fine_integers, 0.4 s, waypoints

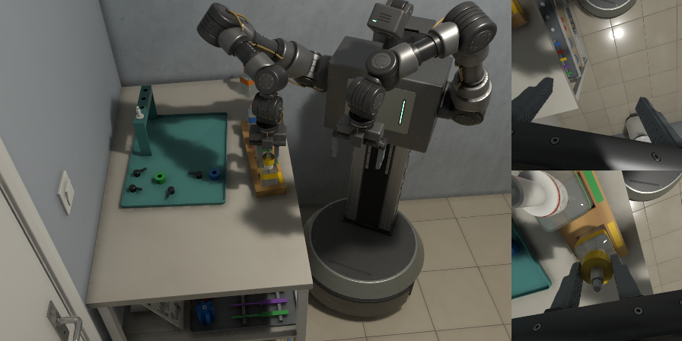R 393 -269 125, 0 0 -100, -35 94 0, 37. L 457 23 291, 0 0 -100, 0 100 0, 110. Base. Camera 1498 244 1289, -63 -32 -71, -42 91 -4
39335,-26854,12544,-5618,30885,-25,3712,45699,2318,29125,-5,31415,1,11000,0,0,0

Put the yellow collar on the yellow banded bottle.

39339,-26869,12354,-5602,30904,-22,4911,45760,2306,29089,-5,31437,4,11000,-4,0,0
